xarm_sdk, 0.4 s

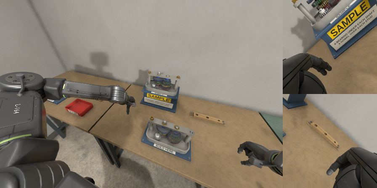R 428 -294 130, 0 1 -100, 100 -3 0, 18, tips 13 17 105, 13 61 106, 5 36 62, -8 34 56, -18 33 50. L 496 260 131, 0 0 -100, -100 -9 0, 75, tips 13 4 104, 20 -83 105, 5 -83 105, -8 -34 55, -17 -33 50. Base. Camera 133 33 576, 73 31 -62, 39 -92 0
right.set_servo_cartesian([428.4, -293.9, 130.3, 179.8, -0.6, 88.2])
right.set_gripper_position(193)
right.move_thumb(12.9, 17.5, 104.8)
right.move_index(13.1, 60.5, 106.0)
right.move_middle(5.5, 36.2, 61.9)
right.move_ring(-8.1, 34.1, 55.6)
right.move_little(-17.6, 32.6, 50.1)
left.set_servo_cartesian([495.9, 260.2, 131.3, 180.0, -0.2, -84.8])
left.set_gripper_position(787)
left.move_thumb(12.6, 4.4, 104.5)
left.move_index(20.1, -83.0, 105.4)
left.move_middle(4.7, -82.7, 105.4)
left.move_ring(-8.0, -34.2, 55.1)
left.move_little(-17.5, -32.6, 49.9)
base.move(0.0, 0.0, 0.0)

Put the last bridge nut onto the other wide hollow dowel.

right.set_servo_cartesian([391.8, -402.4, 74.6, 179.8, 0.0, 90.1])
right.set_gripper_position(192)
right.move_thumb(13.0, 16.7, 104.7)
right.move_index(12.7, 61.0, 106.0)
right.move_middle(5.5, 36.3, 61.5)
right.move_ring(-8.1, 34.1, 55.7)
right.move_little(-17.4, 32.7, 50.2)
left.set_servo_cartesian([496.1, 260.4, 131.1, 179.9, -0.1, -84.8])
left.set_gripper_position(785)
left.move_thumb(12.5, 4.3, 104.5)
left.move_index(20.0, -83.1, 105.4)
left.move_middle(4.7, -83.1, 105.4)
left.move_ring(-8.1, -34.2, 55.3)
left.move_little(-17.2, -32.6, 49.9)
base.move(0.0, 0.1, 0.0)
